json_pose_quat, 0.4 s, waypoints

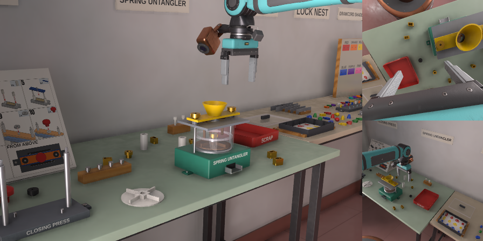R 575 -13 238, 0 0 -100, 8 100 0, 106. Camera -207 982 396, 70 -68 -23, -69 -72 2
{"arm": {"position": [0.575, -0.013, 0.238], "rotation": [0.001, -0.040, -0.999, 0.001], "gripper": 0.106}}

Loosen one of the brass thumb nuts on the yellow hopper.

{"arm": {"position": [0.523, 0.050, 0.240], "rotation": [0.001, -0.165, -0.986, 0.002], "gripper": 0.034}}
